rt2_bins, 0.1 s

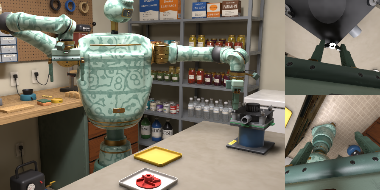R 362 -242 332, 0 0 -100, 0 -100 0, 110. L 432 482 195, -1 -1 -100, 92 -38 0, 39. Base. Camera 1692 -227 493, -96 22 -18, 22 98 0

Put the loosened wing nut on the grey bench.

0 128 128 128 128 128 128 0 129 127 134 128 128 128 179 128 128 128
